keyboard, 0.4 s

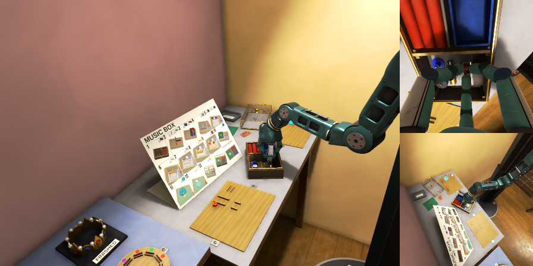R 226 686 978, -2 100 2, 78 3 -62, 12, tips 0 -14 152, 13 7 151, -13 7 152. Base. Camera 734, -5 48 87, 99 10 0

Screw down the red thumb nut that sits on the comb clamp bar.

> d1 r3 q35 l1 z7 thumb 0 -3 0 index 2 1 1 middle -3 1 0
